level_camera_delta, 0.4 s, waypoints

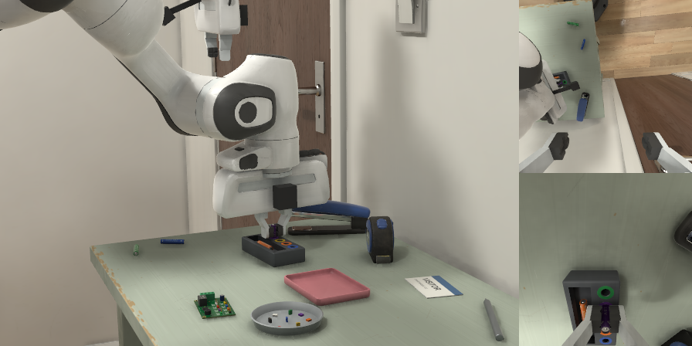R 14 378 1375, 0 100 0, 89 0 46, 8. L -76 98 1551, 0 100 0, -27 0 96, 80. Camera 1217, -1 20 98, 100 3 0

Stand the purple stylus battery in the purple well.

R500500500500500500512 L500500500
